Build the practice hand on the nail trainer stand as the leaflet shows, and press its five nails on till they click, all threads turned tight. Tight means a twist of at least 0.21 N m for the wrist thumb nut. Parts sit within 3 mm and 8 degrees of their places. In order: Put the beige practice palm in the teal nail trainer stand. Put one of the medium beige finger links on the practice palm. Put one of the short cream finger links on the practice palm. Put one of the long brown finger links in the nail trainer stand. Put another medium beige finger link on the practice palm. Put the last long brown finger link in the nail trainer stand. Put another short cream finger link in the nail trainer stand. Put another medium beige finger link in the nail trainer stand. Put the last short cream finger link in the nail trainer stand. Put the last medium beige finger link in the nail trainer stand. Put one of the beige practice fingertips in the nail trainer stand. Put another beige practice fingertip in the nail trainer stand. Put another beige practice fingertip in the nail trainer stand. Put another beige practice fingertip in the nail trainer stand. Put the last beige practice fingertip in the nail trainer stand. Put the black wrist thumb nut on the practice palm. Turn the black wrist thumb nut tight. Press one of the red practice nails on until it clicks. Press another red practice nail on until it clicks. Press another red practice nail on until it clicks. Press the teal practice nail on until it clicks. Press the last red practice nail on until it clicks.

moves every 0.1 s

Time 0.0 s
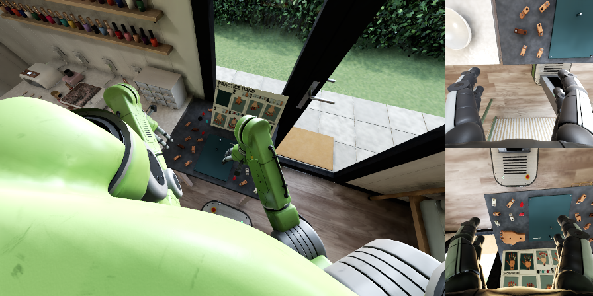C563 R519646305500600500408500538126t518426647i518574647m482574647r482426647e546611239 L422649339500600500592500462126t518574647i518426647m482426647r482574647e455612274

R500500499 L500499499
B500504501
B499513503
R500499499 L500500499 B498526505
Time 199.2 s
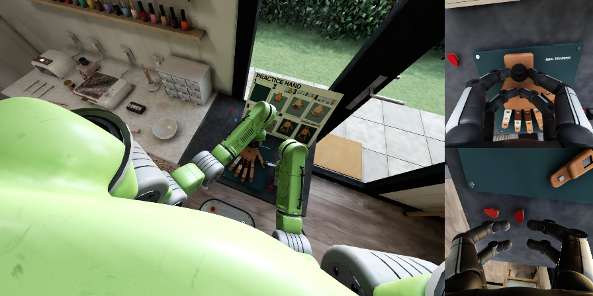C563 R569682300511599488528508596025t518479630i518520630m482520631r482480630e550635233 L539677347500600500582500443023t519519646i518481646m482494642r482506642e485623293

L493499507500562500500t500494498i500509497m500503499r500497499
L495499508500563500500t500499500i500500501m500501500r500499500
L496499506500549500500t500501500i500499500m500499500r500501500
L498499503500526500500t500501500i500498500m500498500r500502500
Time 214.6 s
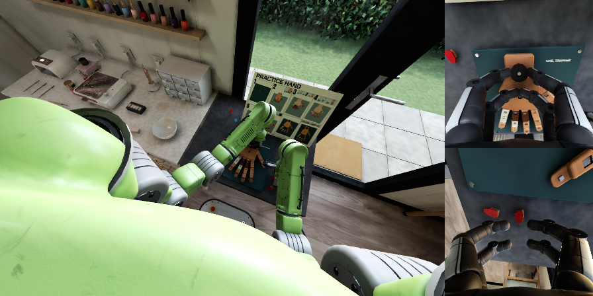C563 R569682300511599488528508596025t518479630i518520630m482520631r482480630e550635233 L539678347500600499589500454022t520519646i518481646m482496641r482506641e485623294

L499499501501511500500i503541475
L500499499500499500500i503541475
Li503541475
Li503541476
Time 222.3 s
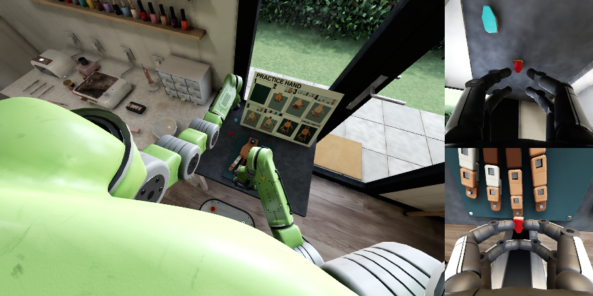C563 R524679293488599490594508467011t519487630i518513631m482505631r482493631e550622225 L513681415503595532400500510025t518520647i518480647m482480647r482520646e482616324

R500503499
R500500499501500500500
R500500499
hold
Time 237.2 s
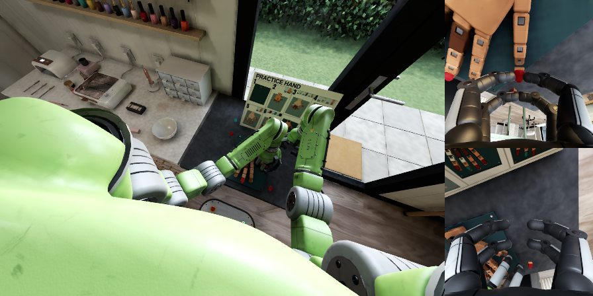C563 R584668334500600500577500436025t519479631i518520631m482520631r482480631e560614261 L556679311511594469594500534010t518513631i518487631m482495630r482505630e486629286

L499504500
hold
hold
L499502501501500501500
L498504503502500502500
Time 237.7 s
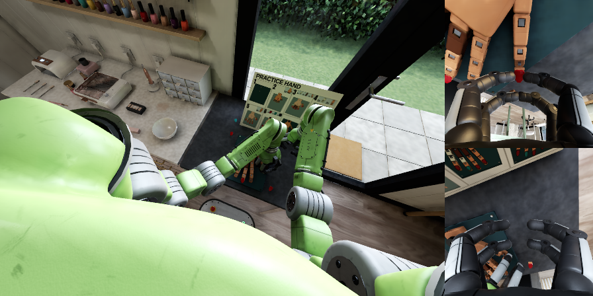C563 R584668334500600500577500436025t519479631i518520631m482520631r482480631e560614261 L556680311511595469594500534010t518513631i518487631m482495630r482505630e486630286

L498504503
L498502502
L498501501501500500500
L498501500
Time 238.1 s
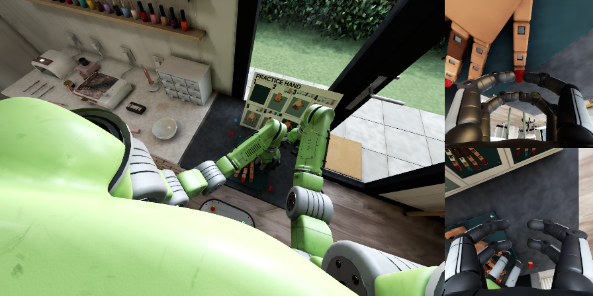C563 R584668334500600500577500436025t519479631i518520631m482520631r482480631e560614261 L555681312510595471594501534010t518513631i518487631m482495630r482505630e486630286

L500501499
hold
L500501500
hold
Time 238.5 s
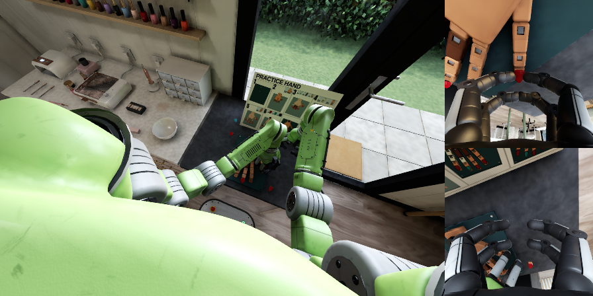C563 R584668334500600500577500436025t519479631i518520631m482520631r482480631e560614261 L556682312510595471594501534010t518513631i518487631m482495630r482505630e486630286

hold
L499500499
hold
hold
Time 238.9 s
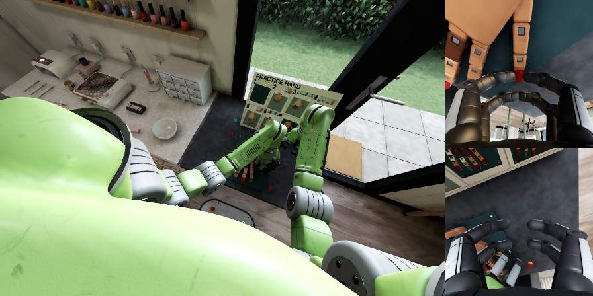C563 R584668334500600500577500436025t519479631i518520631m482520631r482480631e560614261 L556682312510595471594501534010t518513631i518487631m482495630r482505630e486630286

hold
L500500500501500500500t500487492i500518488m500517488r500482488
L500500499502499501500t500484489i500523484m500522484r500478483
L499501499
L499503499501500500500t500483489i500524483m500523483r500477483
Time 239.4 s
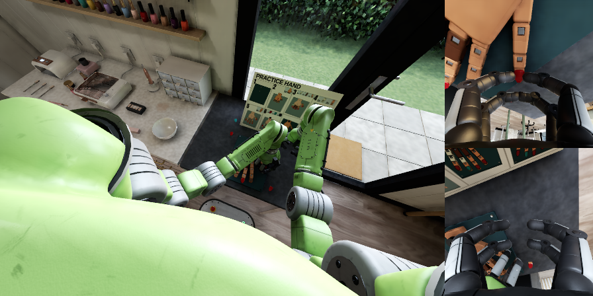C563 R584668334500600500577500436025t519479631i518520631m482520631r482480631e560614261 L556683312509596473594501535010t518513631i518487631m482495629r482505630e486630286

L499504499
L499506499
L499507499
L499508499
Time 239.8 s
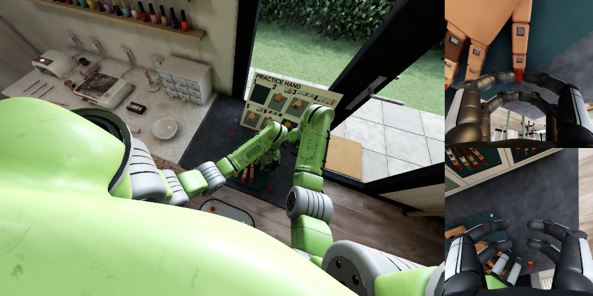C563 R584668334500600500577500436025t519479631i518520631m482520631r482480631e560614262 L556683313510596474594500535010t518512630i518486630m482495630r482505630e487630286

hold
hold
hold
L498502499
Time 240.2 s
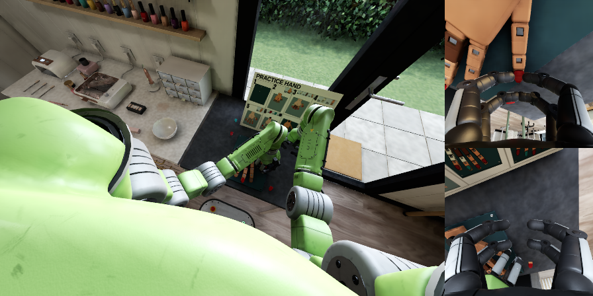C563 R584668335500600500577500436025t519479631i518520631m482520631r482480631e560614262 L556683313510596474594500535011t518512630i518486630m482495630r482505630e487630286

L498499499t500488493i500520489m500518488r500482488
L498498499t500496498i500507497m500507497r500493497
Lt500501500i500499500m500500501r500500501
Lm500499500r500501500
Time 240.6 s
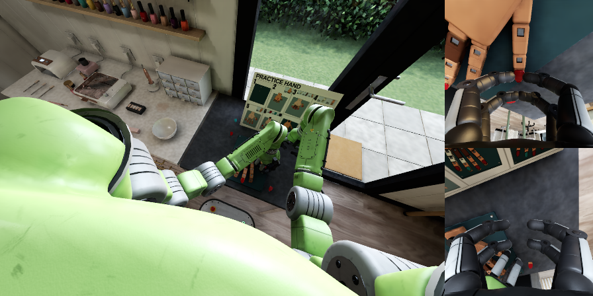C563 R584668334500600500577500436025t519479631i518520631m482520631r482480631e560614261 L556683313509596474594500534011t518513631i518486631m482493631r482506632e486630286

Lt500502500i500498500m500499499r500501499
Lt500503500i500497500m500498499r500502499
Lt500506500i500494500m500494499r500506499
Li500494500m500490500r500511500
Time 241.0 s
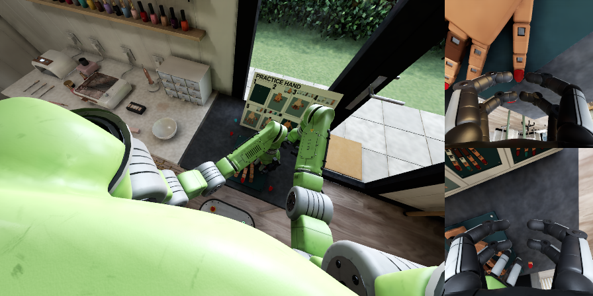C563 R584668334500600500577500436025t519479631i518520631m482520631r482480631e560614261 L556683313509596473594500534020t518518631i518482631m482489630r482510631e486630286

Lt500502500i500497500m500491500r500510500
Li500501500
Lm500497500
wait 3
L499498499
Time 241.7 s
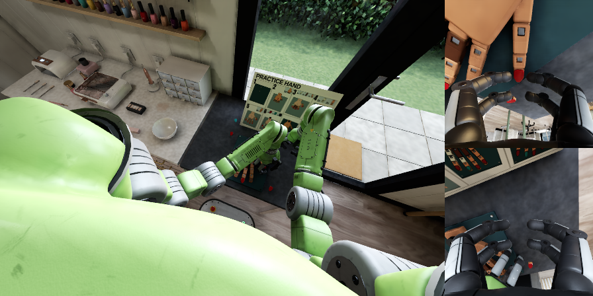C563 R584668334500600500577500436025t519479631i518520631m482520631r482480631e560614261 L556683313509596473594500534021t518519631i518481630m482482630r482518631e486630286

L499496499
L500494499
L500495500
hold
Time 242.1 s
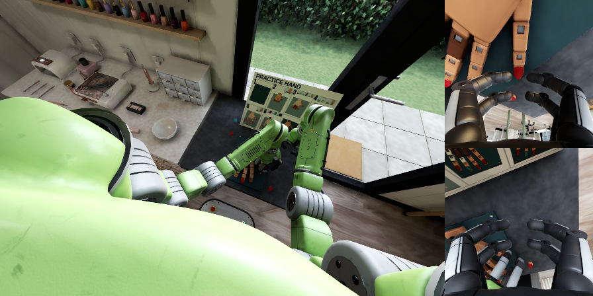C563 R584668334500600500577500436025t519479631i518520631m482520631r482480631e560614261 L556681312509596473594500534021t518519631i518481630m482482630r482519631e486630286

hold
hold
hold
L496489502500499500500
L491479508501497500500
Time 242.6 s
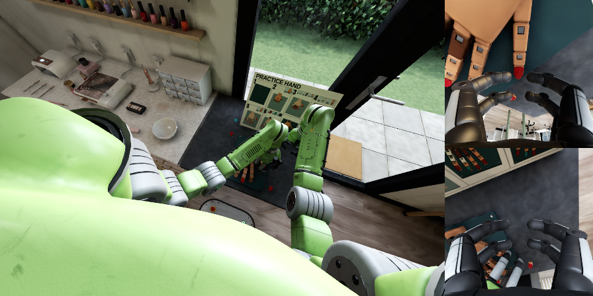C563 R584668334500600500577500436025t519479631i518520631m482520631r482480631e560614261 L555680313509596473594501535021t518519631i518481630m482482630r482519631e486629286

L479480521502494500500
R498500497 L466489532502490501500t500503500i500497500m500497500r500503500
R492502489499500502500 L457497542503487502500t500504500i500496500m500495500r500504500
R486504478497500504500 L453501547503486503500t500502500i500498500m500498500r500502500
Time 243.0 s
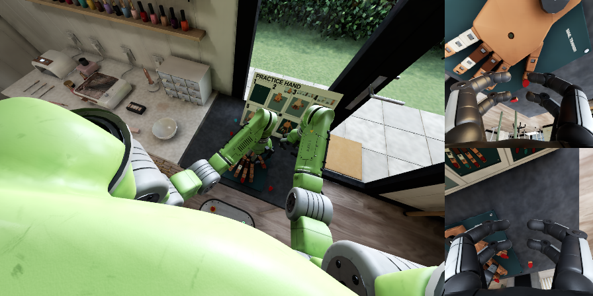C563 R583668333499600500577500436025t519479631i518520631m482520631r482480631e559615260 L544674325512597478588500547026t518521631i518479631m482479630r482521631e480629287

R480507465496500506500 L452503550503486503500t500505500i500495500m500495500r500505500
R476509456495500507500 L452503550504485503500
R472511448493499508500 L453503552504484503500i500496500
R469512444492499509500 L456503553504482504500
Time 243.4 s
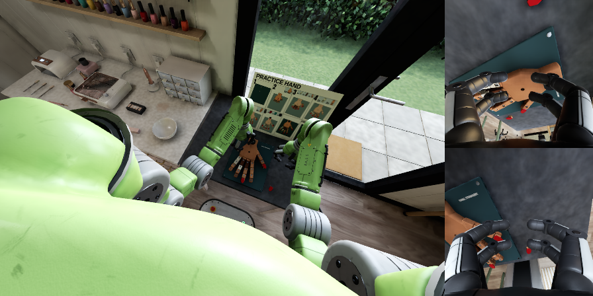C563 R574672316490599493577503437025t519479631i518520631m482520631r482480631e555616247 L525675346513598485577500564035t518525631i518475631m482475631r482525631e475628293

R468513443492499510500 L461504557504480505500
R469513445492500510500 L467505562505477505500
R473512452493500509500 L481505565506473506500
R478512460494499507500 L495506566505470508500
